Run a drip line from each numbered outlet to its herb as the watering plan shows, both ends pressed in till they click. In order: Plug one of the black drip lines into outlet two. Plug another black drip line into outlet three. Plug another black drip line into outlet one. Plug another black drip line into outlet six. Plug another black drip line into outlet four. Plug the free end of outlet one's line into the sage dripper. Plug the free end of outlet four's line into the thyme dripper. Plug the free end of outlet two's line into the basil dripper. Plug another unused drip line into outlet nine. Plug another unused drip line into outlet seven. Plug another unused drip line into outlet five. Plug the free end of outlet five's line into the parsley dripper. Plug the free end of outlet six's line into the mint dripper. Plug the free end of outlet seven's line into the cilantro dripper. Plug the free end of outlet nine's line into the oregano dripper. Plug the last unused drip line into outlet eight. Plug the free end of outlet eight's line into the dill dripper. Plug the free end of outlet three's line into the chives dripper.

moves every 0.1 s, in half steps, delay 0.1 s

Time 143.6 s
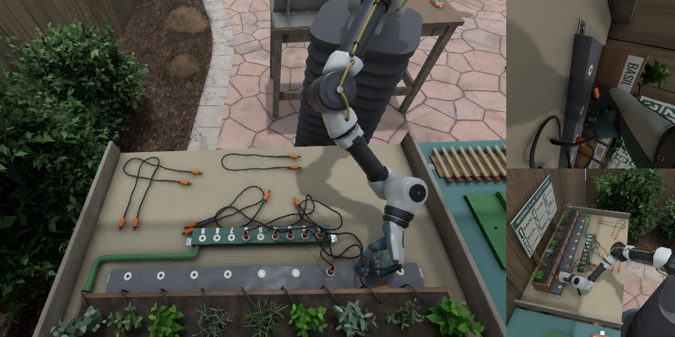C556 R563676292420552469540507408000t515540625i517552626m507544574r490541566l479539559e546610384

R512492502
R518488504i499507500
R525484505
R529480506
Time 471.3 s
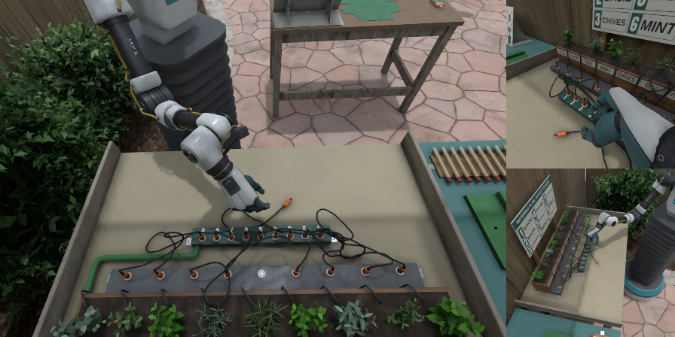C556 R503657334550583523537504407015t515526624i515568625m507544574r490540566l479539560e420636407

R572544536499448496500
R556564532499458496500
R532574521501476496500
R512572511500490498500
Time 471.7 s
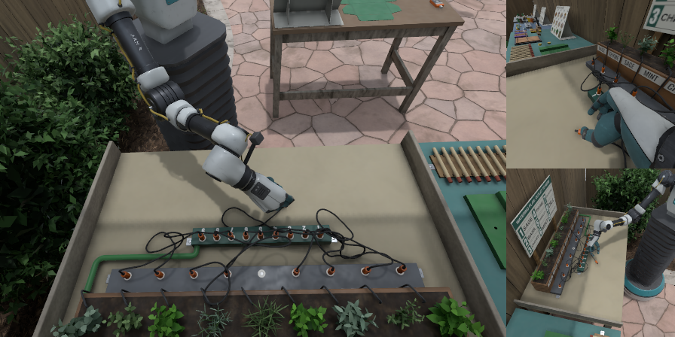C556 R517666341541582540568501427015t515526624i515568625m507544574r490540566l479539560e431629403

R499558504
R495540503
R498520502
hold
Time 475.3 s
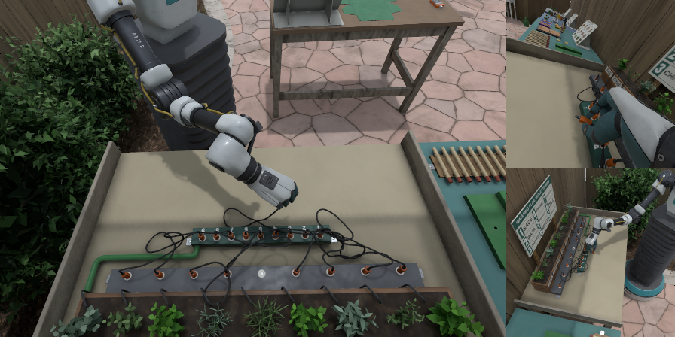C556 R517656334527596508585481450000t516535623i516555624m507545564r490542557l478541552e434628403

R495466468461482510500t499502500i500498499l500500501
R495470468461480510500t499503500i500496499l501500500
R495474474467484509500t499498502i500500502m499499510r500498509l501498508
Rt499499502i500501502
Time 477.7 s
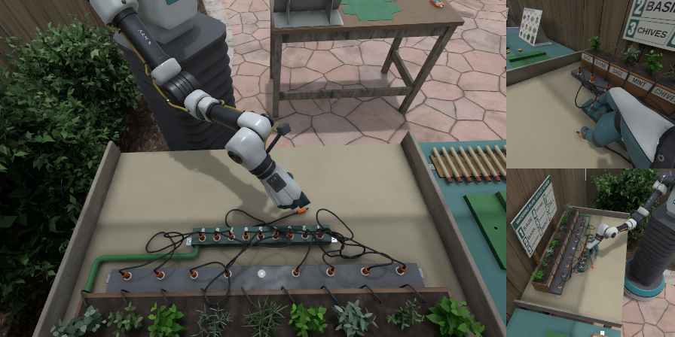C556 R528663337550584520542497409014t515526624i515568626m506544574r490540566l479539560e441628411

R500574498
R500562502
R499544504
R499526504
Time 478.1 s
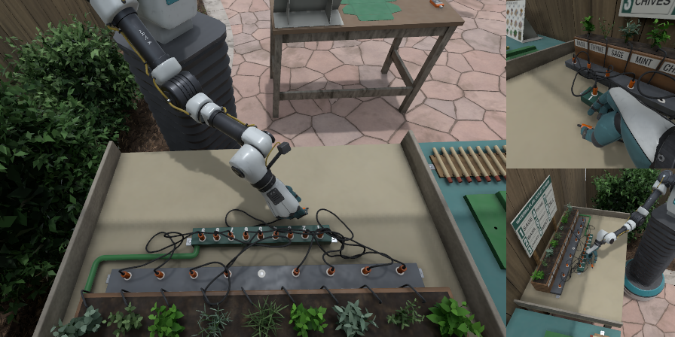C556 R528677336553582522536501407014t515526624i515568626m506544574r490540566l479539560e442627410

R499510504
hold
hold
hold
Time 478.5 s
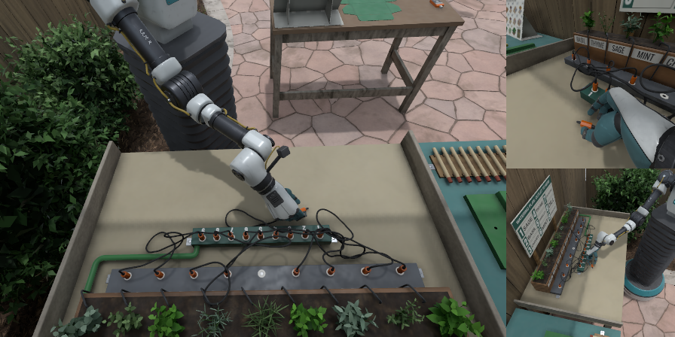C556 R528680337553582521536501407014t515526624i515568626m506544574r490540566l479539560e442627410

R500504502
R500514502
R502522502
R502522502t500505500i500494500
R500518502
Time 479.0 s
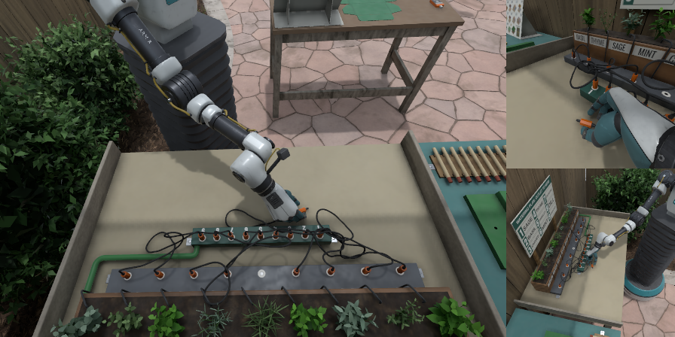C556 R528683337553582521536501407014t515526624i515568626m506544574r490540566l479539560e443626409

R500512502t500505500i500494500
R500504502t500504500i501493500
Ri501494500
Rt500504500i501493500
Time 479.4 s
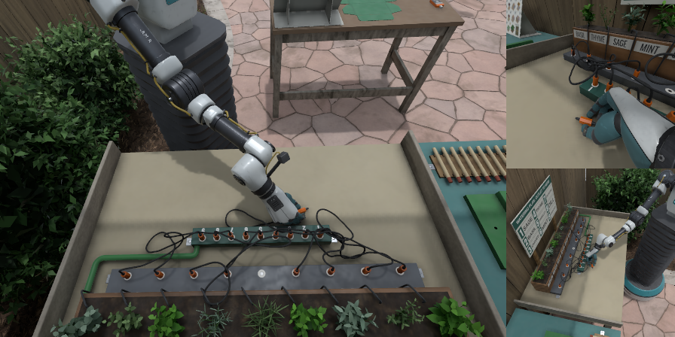C556 R529686336554582521536500407006t515531624i516561626m506544574r490540566l479539560e444624408

Rt499502500i500496499
Rt500506498i501492497m500500498r500500499l500500498
Rt500509497i501491496m500500497r500500497
Rl501500497
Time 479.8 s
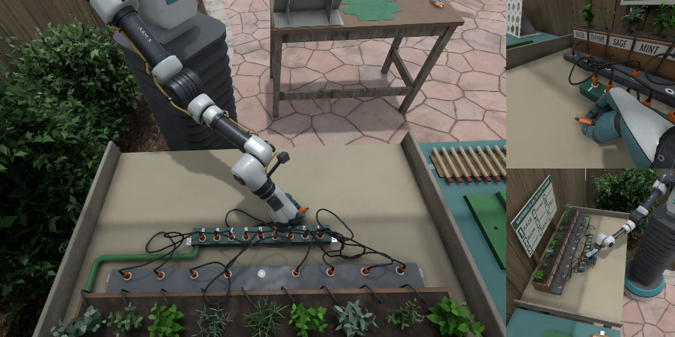C556 R529686336554582521536500407004t516532625i516558626m506544574r490540566l479539559e444624408

Rt500510497i501491497m500500497r500500497
Rm500500497r500500497l501501497
R499500504t500515496i502486496m500500497r500500497
R499496504t501516495i503484495m500500497r500500497l500500498
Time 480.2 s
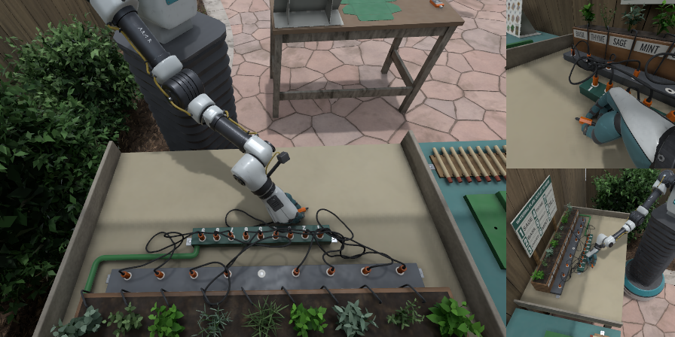C556 R529686336553582521536501407003t516532624i516557626m506544570r490540562l479539556e444624408

R499490504t501517495m500500497r500500497l500500498
R499484504i503484494m500500497l500500498
R499476504t501512497i501489496m500500497r500501498l500501498
R499472504t501508498i500492497m500500497
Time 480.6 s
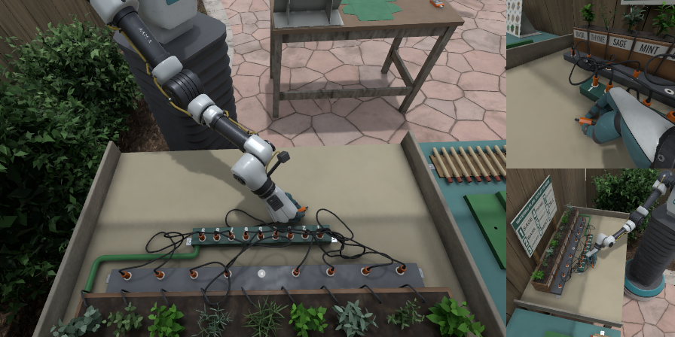C556 R529685336553582521536501407002t515533624i517557626m506544566r491540559l479540553e443625408

R499472504l500501499
R500476502m500500499r499502499
R500482502r499502500
R500486502
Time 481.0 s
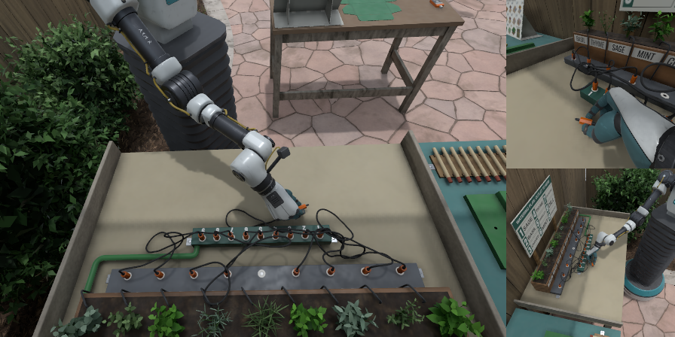C556 R528680337553582521536501407003t515532625i516557626m506544564r490541557l479541552e442626409

R500490502
hold
hold
R499502504
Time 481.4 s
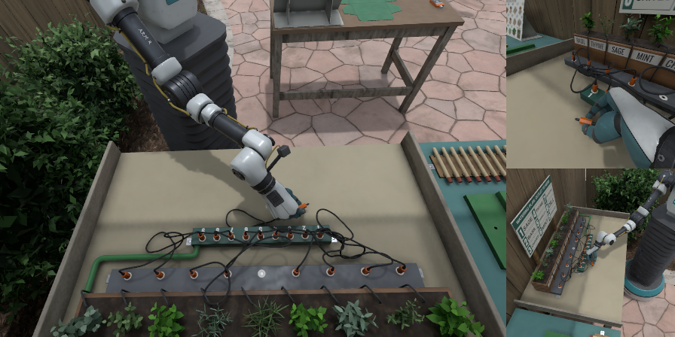C556 R528679336553582521536501407003t515532625i516557626m506544564r490543558l479541552e442627410

R499510504t501507498i501493498m500500501l500500501
R499520504i501494498m500500502r500499501
R500522502l500499502
R500522502t502506498i501494498m500500502r500499502
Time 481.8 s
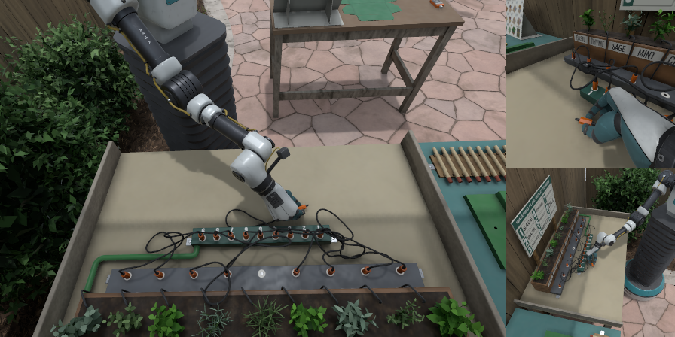C556 R528682337553582521536501407003t515532624i516558626m506544565r490542558l478541553e442626409

R500516502
R499512504m500500502l501500501
R500506502t500504499i500496499
R500504502t500502500i500499500m500500499l500501500
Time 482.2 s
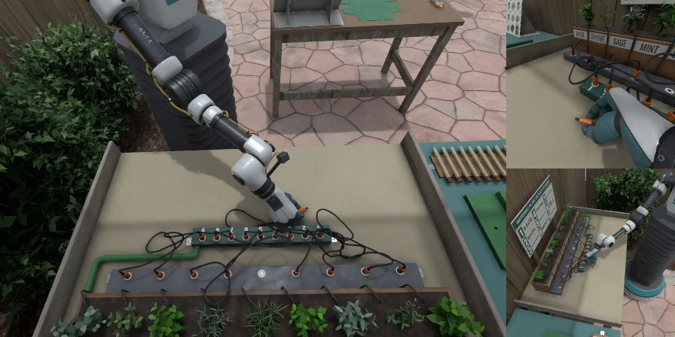C556 R528686336553582521536501407004t516532624i516557626m506544567r490541560l479540554e443625408

R499506504t500499500i500502500m500500499l500500499
Rt500497500i500504500
Ri499505500
R499506504
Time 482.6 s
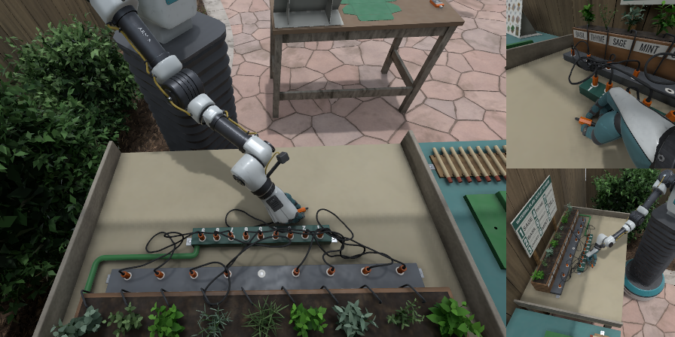C556 R528686336554582521536500407006t517530624i516558625m506544567r490541560l478540553e444624408

Rt499504499i500496499m500499507r500499506l501499506
R499506506t499507499i501494499m500499504r500499503l501499504
Ri501493498m500500501r500501500l500500501
Rt499507499i501493498m500500497r500500497l500500498
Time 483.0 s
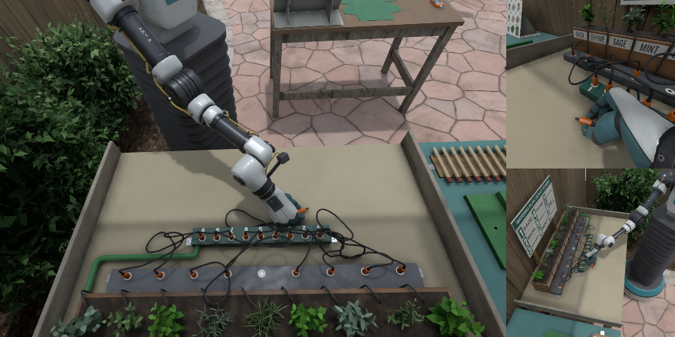C556 R529686336554582521536500407004t517531624i516557625m506543571r490540564l479539558e444624408

Rt499508498i501492497m500500497r500500497l501500498
Rt499508498m500500497r500500497l501501498
Rm500500497l501501498
Rm500500497r500501497l500501498
Rm500500497l500500498
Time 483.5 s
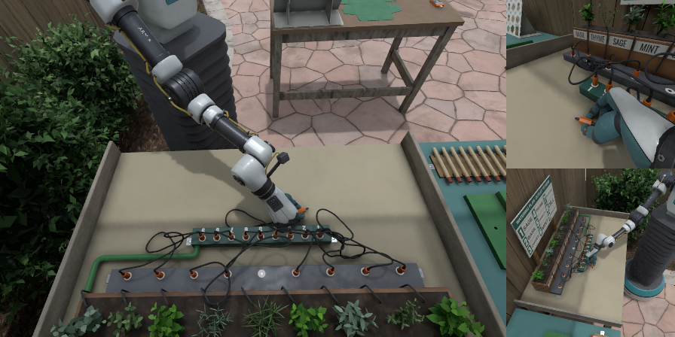C556 R529686336554582521536500407003t517532624i516557625m506544566r490541559l479540554e444624408

hold
Rm500501498r500501498l500501498
R499504506t499510497i501490497l500501499
R497496505t500514496i502487495
R492484507502500500500i503486495
R486470507t500514496
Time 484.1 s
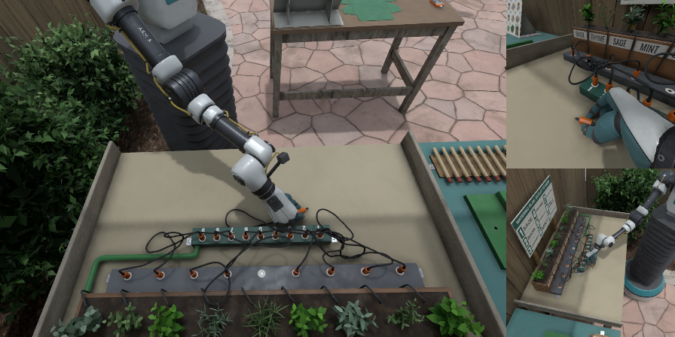C556 R528686336553582521536501407003t516532624i516557625m506545563r490542556l478541551e444624408

R482454508t500510497i501490496
R473446513498500500500t501506498i500494498
R470440514496498501500
R476436515487490505500t502508498i502492498
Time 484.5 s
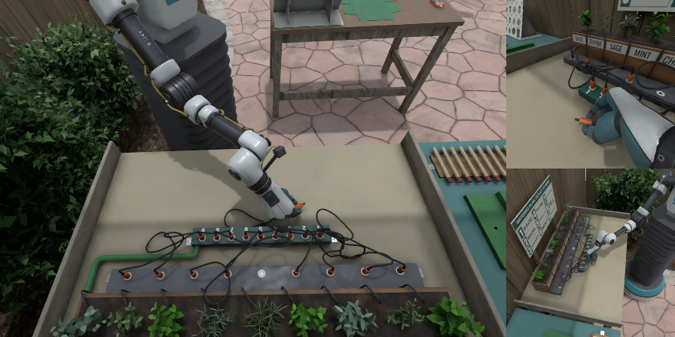C556 R525679337554582521536501407004t515532624i516557625m506545563r490542556l478541551e438630411

R487432514477482511500t501510498i501490497
R492438509470476514500t501511497i501489496
R492448498470476514500t502513496i502487495
R491460492470476514500t501508498i501492497
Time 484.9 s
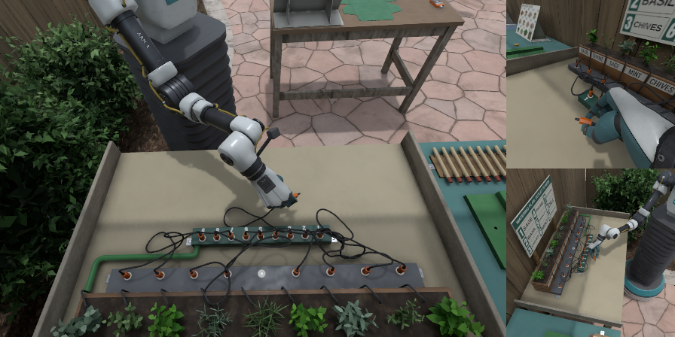C556 R521667339546587515545491411004t516532624i516557625m506545563r490542556l478541551e435633415

R493464486468476514500t501506498i501494498
R494468482468476516500m500500501r500500501
R492472480468476516500l500500501
R492474478470476516500
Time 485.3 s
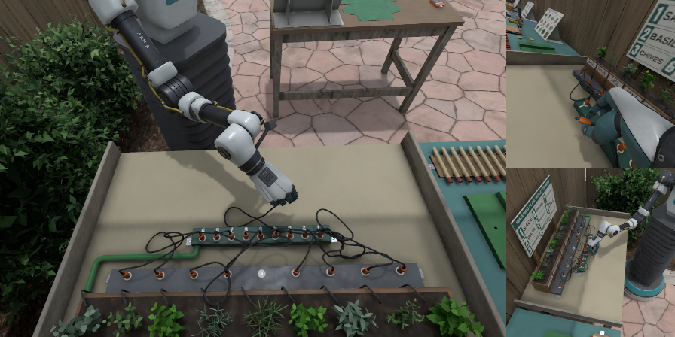C556 R519660336536593502561478424004t516532624i516557625m506545563r490542556l478541551e435633413

R492476478470476516500
R495476476468478516500
R493478476468478516500t499504499i500497499m500500501
R493480476468478516500t499504499i500497499m500499500
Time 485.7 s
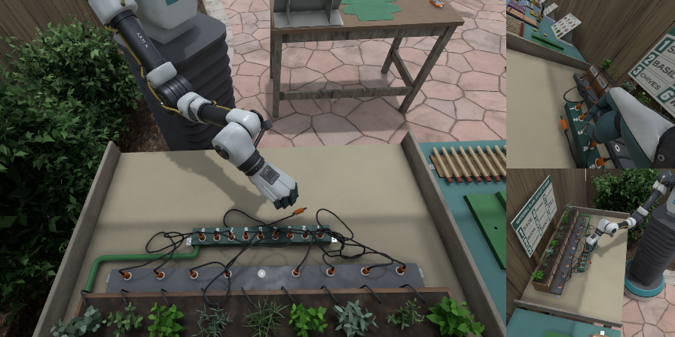C556 R517656330526596487575471440000t517537623i517551624m506545564r490542557l478541552e436631410

R494484480475482513500t499499502i500501502m500499510r500498509l501498508
R496490491t499499502
R498492498496496501500t499500501i500499501
Rt500504500
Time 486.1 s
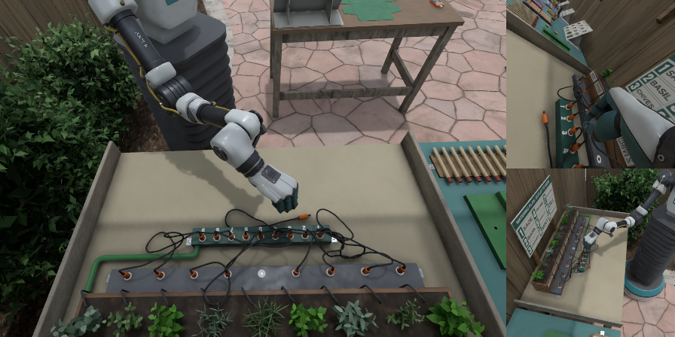C556 R516653325521594473584469455000t516537624i517552625m507543572r490540564l479539558e436630408

Rt500505500
Ri500499500
Rt500502500 B503504503
Rt500505498i501494498m500500499r500500498l500500498 B510512510
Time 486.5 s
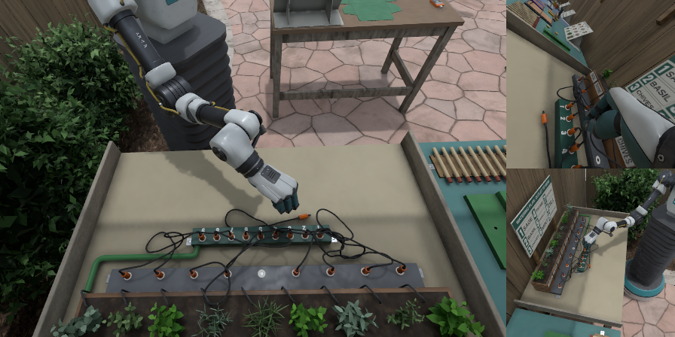C556 R516653325521594473584469456000t515539625i517552626m506544574r490540566l479539560e436630408

Rm500500497r500500497l500500497 B518522518
B525532526
Rt500505499i500499500m500500497r500500498l500500498 B531541533
Ri500499500m500500499l500500499 B536547537
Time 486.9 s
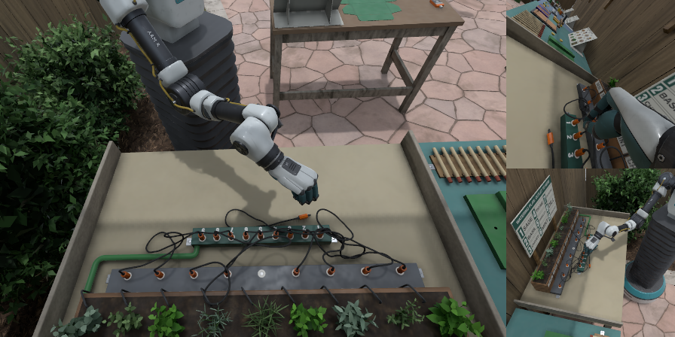C556 R533653332523594475586468460000t515538625i517549625m506544572r490540564l479539557e451629411

Rt500505499m500500501r500500501l500500501 B538550539
Rt501506498i501496499m500500501r499500500l501500500 B538549540
Rm500500499r500501499 B536547539
Rm500500498r500501498l500501498 B532542534
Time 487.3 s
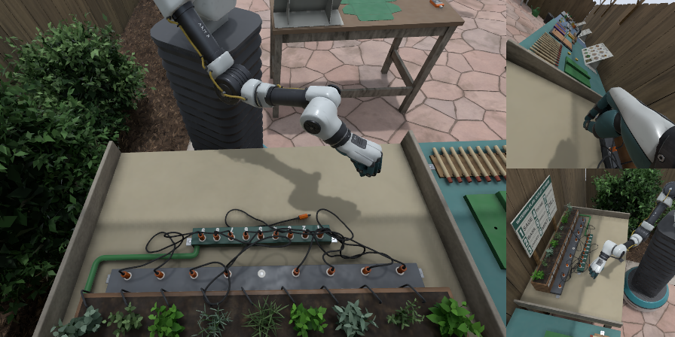C556 R577653352525594477590469470000t515540625i517551626m506544571r490540563l479539557e484630421

Rm500500498 B526534527
Rm500500498r500500499 B519524520
Ri500496499r500500499 B511514512
hold
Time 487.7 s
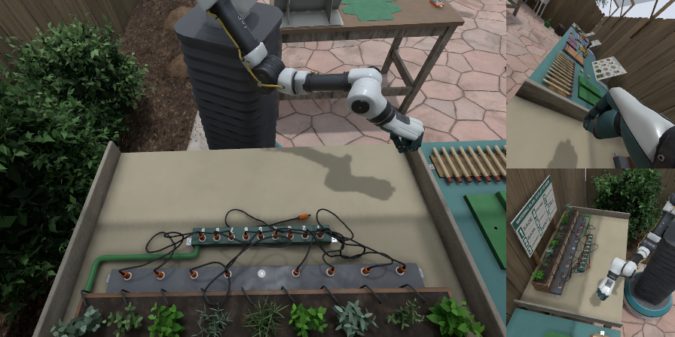C556 R606653371527594479592469478000t515540624i517551625m506544569r490541561l478540556e506630430

Rt500504499
Ri501496499
Rt500504498
Ri501497499
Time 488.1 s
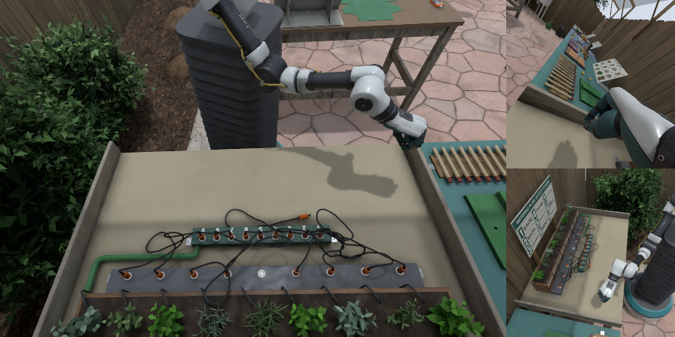C556 R607653371527594480592468478000t515540624i517551626m506544568r490541561l478540555e508630431

hold
R501496504
hold
hold
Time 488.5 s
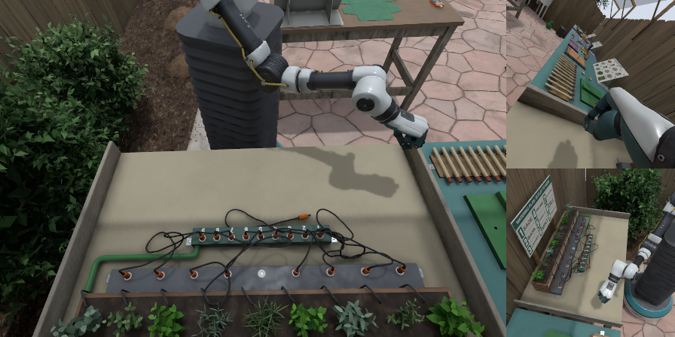C556 R608653372527594480592469478000t514539624i517550625m506544568r490541561l478540555e509630431

hold
R486498497502506498500t500504499i500499500
R470500489504512499500t500499500i499505501m500500502r500500501l501499501
R447502479509518498500t500491500i498513501m500500505r500500502l500500502
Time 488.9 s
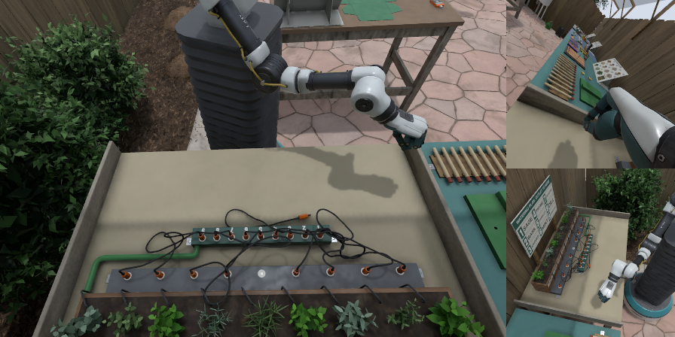C556 R607653371527594480592468477000t514539624i517550625m506544568r490541561l478540555e508630431

R429504469511524498500t500488500i498516501m500500506r499501503l500500502
R408506460515532497500i499512500r500500502l500500502
R392508452517538496500r500500502
R380508448517542496500t500499500l500500501
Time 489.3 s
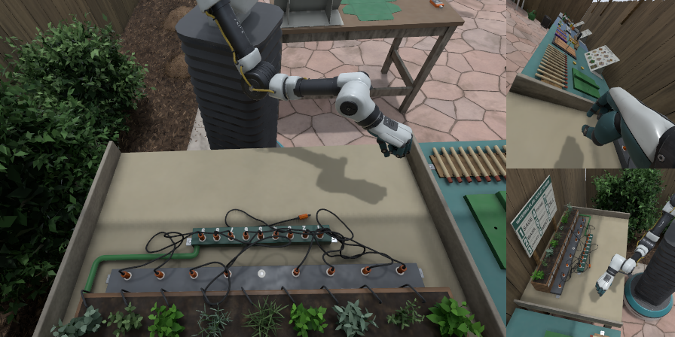C556 R594655365526595483586470460010t514529624i515565626m507544574r490541564l478540558e498635428

R374508447517544496500i499501500r500500502l500500501
R372508448517546496500r500499501
R370510450517546497500r500499501
R372510450515546497500l501499501
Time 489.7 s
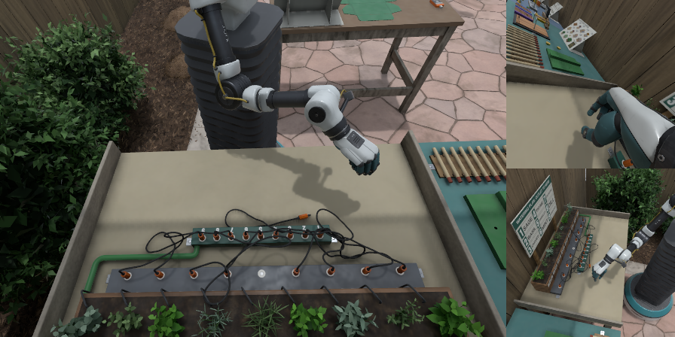C556 R569657354524596487569473433012t514528624i515566626m507544574r490541566l478540559e477638421

R372510448515548499500
R374516449515548499500
R378524448513548499500
R402542453510540500500t500501501
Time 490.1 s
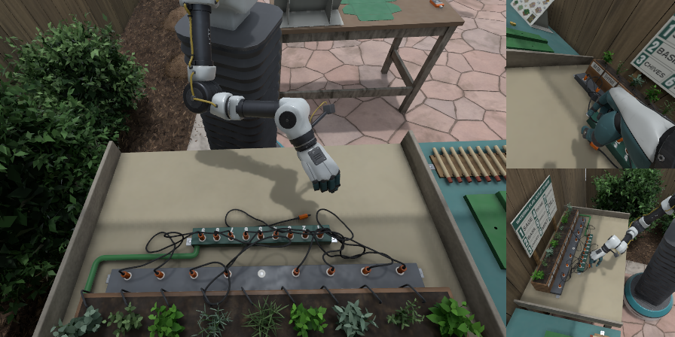C556 R543660343522597490543481412012t514528624i515566626m507544574r490540566l479539560e453633411

R429560458508530500500
R465568472
R491566486
R505550495
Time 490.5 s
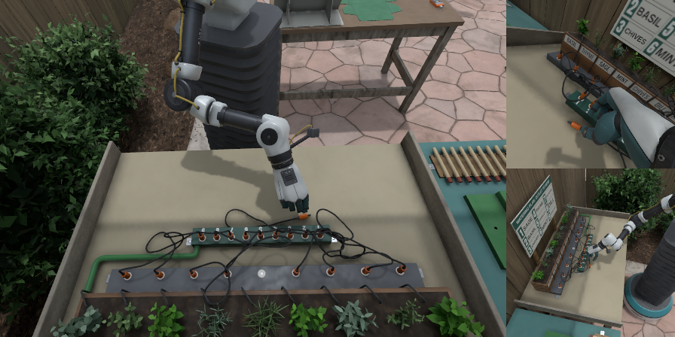C556 R527671334521597491523486404012t514529625i515566626m507544574r490540566l479539560e445629408

R504534499
R502516500
hold
hold
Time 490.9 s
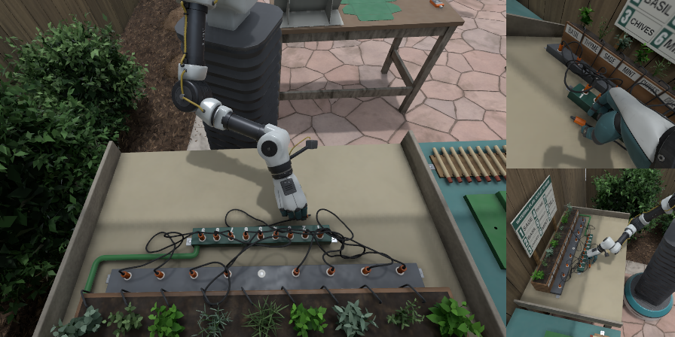C556 R528680333521597491523486404011t514529625i515566626m507544574r490540566l479539560e448632412

hold
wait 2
R502496500
hold
hold
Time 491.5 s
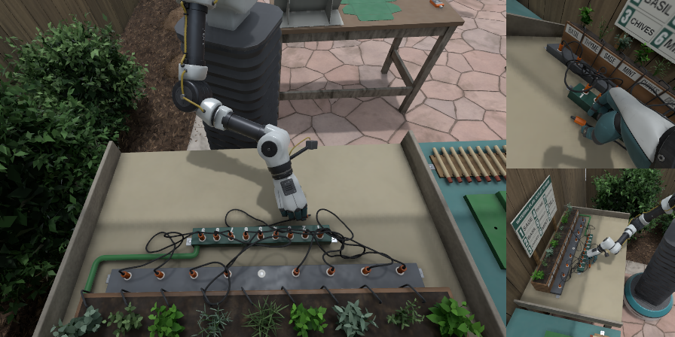C556 R528680333521597491523486404011t514529625i515566626m507544574r490540566l479539560e448632412

R502498502
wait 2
R502498502
R504500501
R508502502502500500500
R510502502504500501500
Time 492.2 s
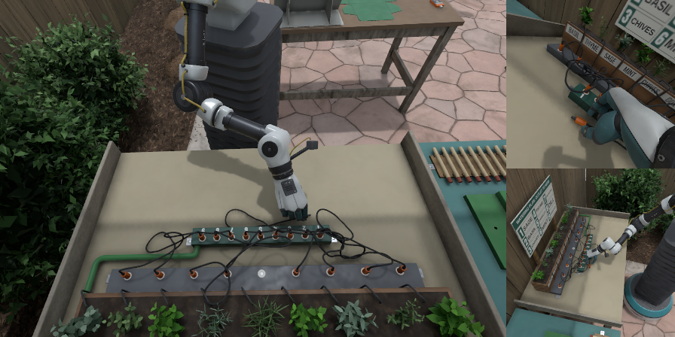C556 R528680333521597491523486404011t514529625i515566626m507544574r490540566l479539560e449633412

R510504502503500503500
R508506500
R506508501502500500500
R504508501
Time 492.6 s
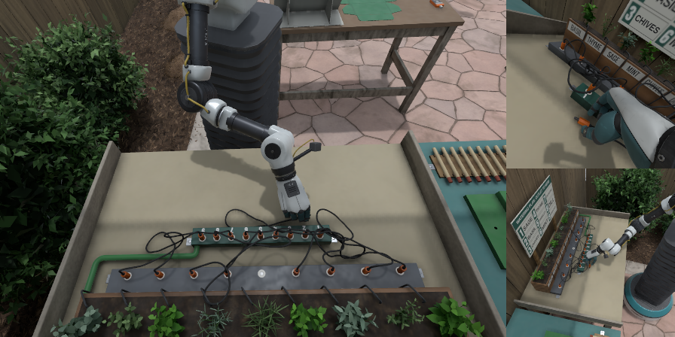C556 R530681333520598493523488403011t514529625i515566626m507544574r490540566l479539560e452633412

R502508500
R500508500
R500510500
R500508502t501507500i501494500
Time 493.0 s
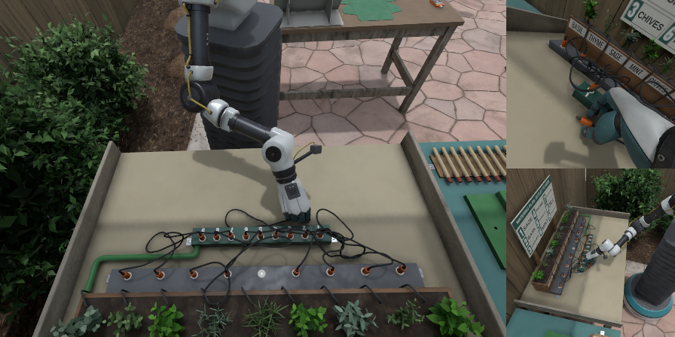C556 R530684333520598494523489403011t514529625i515566626m507544574r490540566l479539560e454634413

R502508502
R500506502t501507500i501494500
R500506500t500507499i501494500
Rt500503499i500498499
